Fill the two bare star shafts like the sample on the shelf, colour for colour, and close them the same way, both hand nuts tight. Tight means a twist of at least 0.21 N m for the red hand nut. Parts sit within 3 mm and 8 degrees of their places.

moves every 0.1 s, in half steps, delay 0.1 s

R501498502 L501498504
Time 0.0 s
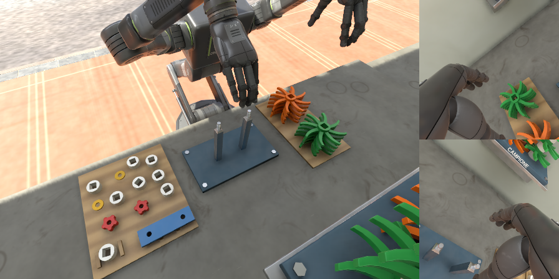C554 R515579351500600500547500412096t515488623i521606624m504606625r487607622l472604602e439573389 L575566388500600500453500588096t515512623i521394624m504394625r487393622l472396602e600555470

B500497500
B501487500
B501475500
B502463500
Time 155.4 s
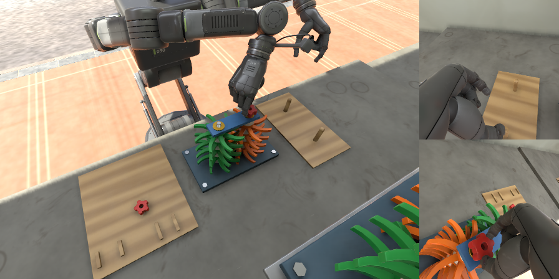C554 R525605357501600499450500413010t510529623i516564625m507545563r490543556l478542551e458562385 L578597409477587455411500545033t515486624i515420625m507457574r490460566l479461560e577583516

hold
R497498503500492500500t511528490i504469487
R497498503500486500500t504510498i501489497
R498498501502490499500t499500500i500501500
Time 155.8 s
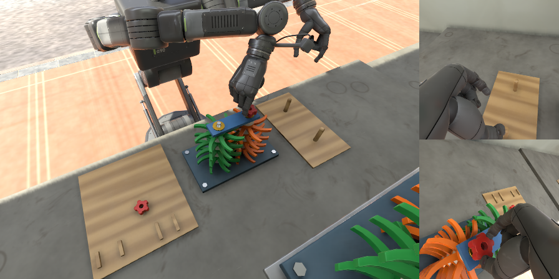C554 R525605357500600499453499412011t512529623i517565625m507545563r490543556l478542551e458562385 L578597409477587455411500545033t515486624i515420625m507457574r490460566l479461560e577583516

R500498500502490499500i499499500
R499498498502460499500t499500499i500499499
R497498497500426500500t500499499i500499499
R494498496499408498500t500496499i501502499e418496437
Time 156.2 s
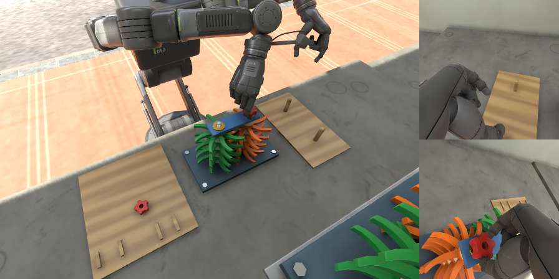C554 R525605357500600500474500404015t511526623i516568625m507545563r490543556l478542551e454560382 L578597410477586455411500545033t515486624i515420625m507457574r490460566l479461560e577583516

R498496494501406497500t501490501i501510500m500499505r500498504l500500503
R502498495502404499500t503489501i501513500m500498507r500499503l500499503
R503498497500402500500t504490501i500512500m500498507r500498506l501498506
R500498500499404498500t502497501i499503500m499500506r500500504l500499504
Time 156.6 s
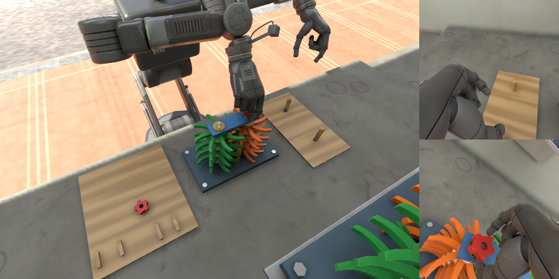C554 R525605355499600501541501409032t513514624i516580625m507544568r490542559l478541554e437561370 L578597409477587455411500545033t515486624i515420625m507457574r490460566l479461560e577583516

R499496498499410498500t501506500i499496500m499500505r500499506l501499505
R497498497499444498500
R497498499501478497500i500495500
R499498503502496499500t500504500i500495500
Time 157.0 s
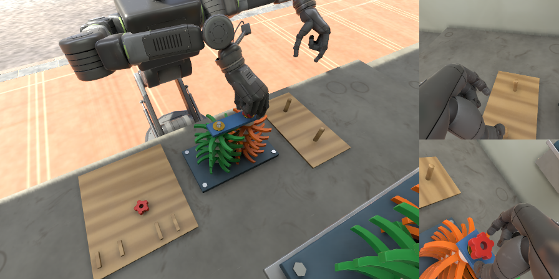C554 R525605355500600500581500441028t515518624i515578625m506543574r490540566l479539559e427567363 L578597409477587455411500545033t515486624i515420625m507457574r490460566l479461560e577583516

R498498501
Rt500503500i500495500
Rt500503500i500496500
Rt500503500i500496500
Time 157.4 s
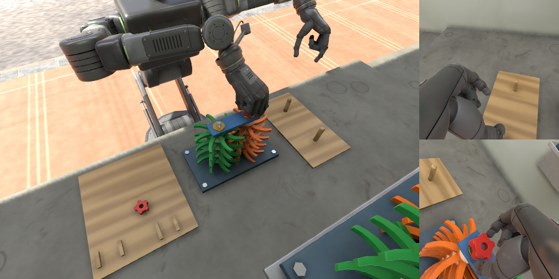C554 R526605355500600501581500442022t515521624i515573625m506543574r490540566l479539560e427567363 L578597410477587455411500545033t515486624i515420625m507457574r490460566l479461560e577583516

Rt500504500i500496500
Rt500499500i499496500
Ri499496500
Ri500495500
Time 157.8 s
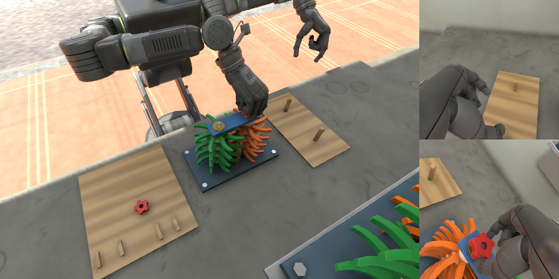C554 R525605355500600501581500441019t515522624i515569625m506543574r490540566l479539560e427567363 L578597409477587455411500545033t515486624i515420625m507457574r490460566l479461560e577583516

Ri500495500
Ri500495500
Rt501509499i501492498
Rt502522495i503480493m500500497r500500497l500500498
Ri503480492
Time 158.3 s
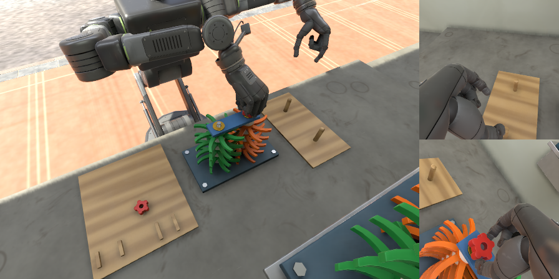C554 R526605355500600501581500441017t515522624i515565626m506543574r490540566l479539560e427567363 L578597409477587455411500545033t515486624i515420625m507457574r490460566l479461560e577583516

Rt503518495i503479492m500500497r500500497l501500497
Rt504522493i504476490m500500497r500500497
Rt505526491i505472488m500500497l501500497
R496496501500504500500t505530489i506469485m500500497r500500497
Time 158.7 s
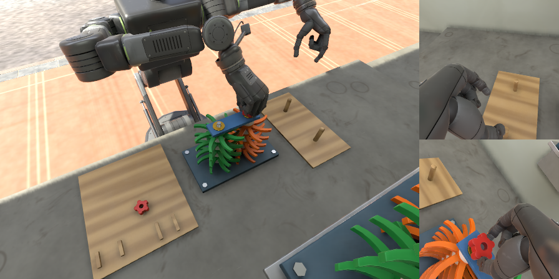C554 R526605355500600501581500442012t513526624i515563625m506543570r490540562l480539556e427567363 L578597409477587455411500545033t515486624i515420625m507457574r490460566l479461560e577583516

R495496504500520500500t506533486i507465482m500500497r500500497l500500498
R495496504500538500500t506537484i507462479m500500497l500500498
R495496504500546500500t508536484m500500497r499501498l500501498
R493496505500548500500m500500497r499501498
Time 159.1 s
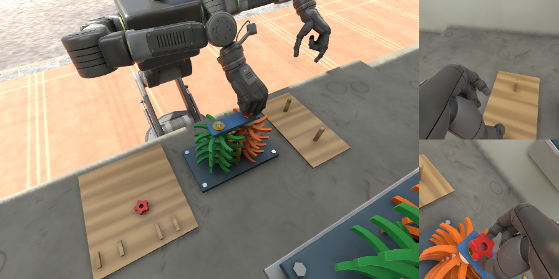C554 R526605355500600501569500428010t510528623i516563625m506543566r491540559l479539553e428565364 L578597409477587455411500545033t515486624i515420625m507457574r490460566l479461560e577583516

R493496503500548500500t513535484i507463479m500501498l500501499
R493496503498548501500
R493496505500550500500i507463480m500501499r500501499l500501499
R493496505500548500500
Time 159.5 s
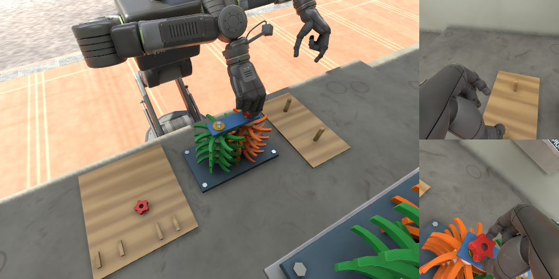C554 R525605355501600500541500409010t509528623i516563625m506544563r490541557l479541552e434562368 L578597409477587455411500545033t515486624i515420625m507457574r490460566l479461560e577583516

R493496505501530502500t515535484r500502499l500501499
hold
Rt520535484
R491496505500504500500
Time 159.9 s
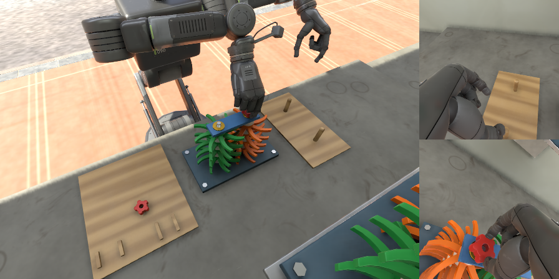C554 R526605355501600500526500403009t505529622i517563625m506545563r490543556l478542551e438560370 L578597409477587455411500545033t515486624i515420625m507457574r490460566l479461560e577583516

hold
Rt521535484
R493496503501502502500t516527491i503471487
R493496503501490502500t506510498i500490497
R494496502501480502500t499500500i499501500
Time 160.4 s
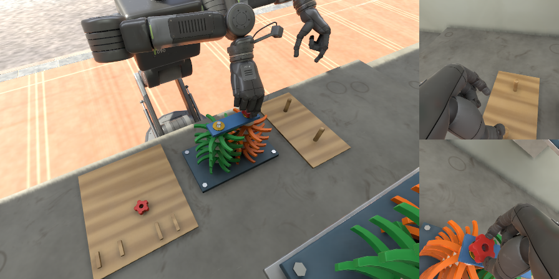C554 R525605355501600500526500404009t506529622i518563625m506545563r490543556l478542551e438560370 L578597409477587455411500545033t515486624i515420625m507457574r490460566l479461560e577583516

R494496502501484502500t498499500i499501500
Rt499498500i500501500
Rt500498499
R496494500t501494500i499504499m500500502r500499501l500499501
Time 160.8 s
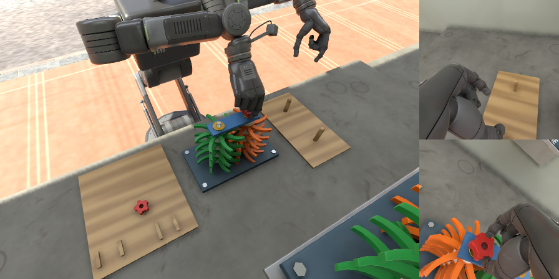C554 R525605356500600500536500407013t506527623i518567626m506545563r490543556l478542551e436561369 L578597410477587455411500545033t515486624i515420625m507457574r490460566l479461560e577583516

R486472497t505489501i498511499m500499506r500499502
R472452494t506487502i497517499r500498506l501498505
R442460483t506491501i498511500m500500506r500499504l501499503
R415480472t504496501i499503500m500500506l501499505
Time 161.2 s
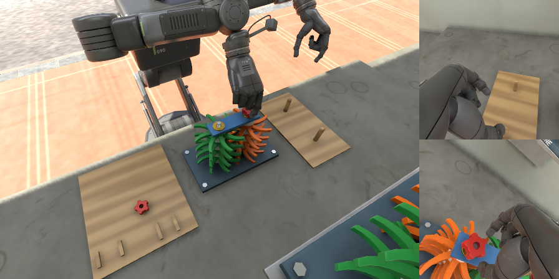C554 R522600355500600500535500407029t510517623i516578625m506544568r490541559l478540553e434558369 L578597409477587455411500545033t515486624i515420625m507457574r490460566l479461560e577583516

R402492467r500498503l500499504
R399496465r500498503l500499504
R399500465t501500500m500500501r500499503
R403506464500504500500
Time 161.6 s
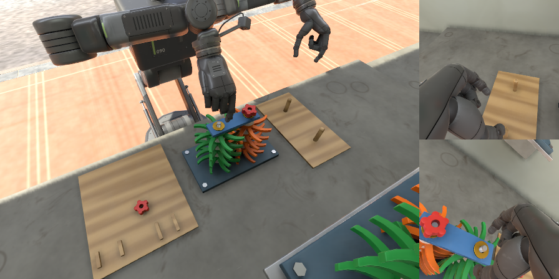C554 R503598348500600500536500407035t514513624i515582625m506544574r490539563l478539559e415558363 L578597409477587455411500545033t515486624i515420625m507457574r490460566l479461560e577583516

R410516459500508500500r500501501
R414530453500510500500r500501501
R423544448500514500500r500501501
R432554444501518502500
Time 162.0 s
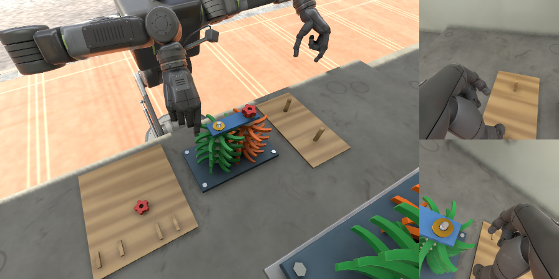C554 R484602339501600500531500405034t515513624i515582625m506544574r490540565l478539559e396562360 L578597410477587455411500545033t515486624i515420625m507457574r490460566l479461560e577583516

R438560444501520502500
R441560445500520500500
R440562444500520500500
R440562444500520500500
